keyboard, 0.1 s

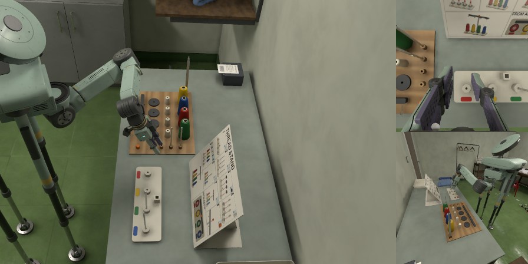R -75 1198 976, 41 91 2, 5 -1 -100, 32. Base. Camera 2187, 6 74 66, 100 -8 0

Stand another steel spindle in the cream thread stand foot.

> d6 w23
